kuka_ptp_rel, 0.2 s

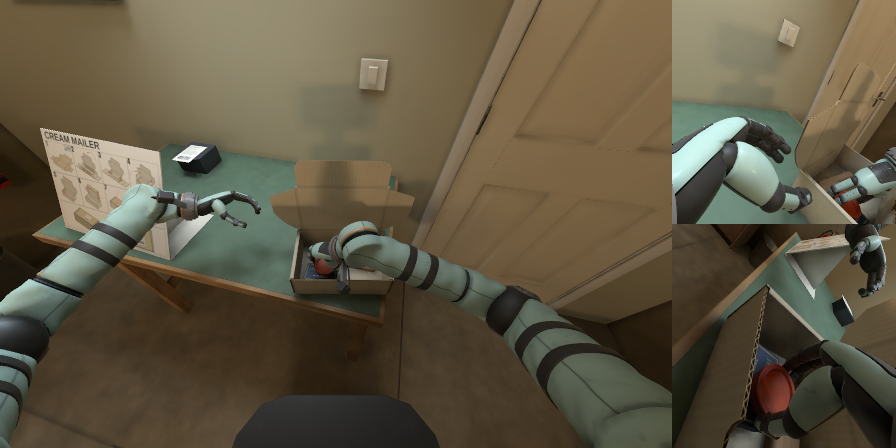R joints 52 26 -53 104 59 -83 34, 468 28 38, 15 -9 -98, 51 86 0, 51, tips 12 10 104, 17 74 105, 3 72 105. L joints 39 56 -24 82 145 -70 22, 531 213 159, -35 -84 -43, -92 38 0, 41, tips 12 -12 104, 18 -67 105, 3 -66 105. Torso joints 232. Base. Head 0 40. Camera 150 1 555, 67 0 -74, 0 -100 0

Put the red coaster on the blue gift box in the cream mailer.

R: GRIP(37.1)
R: SET_thumb({thumb_x -3.5, thumb_y -28.0, thumb_z 6.0})
R: SET_index({index_x 0.5, index_y 17.0, index_z 1.8})
R: SET_middle({middle_x -0.8, middle_y 9.0, middle_z 1.1})
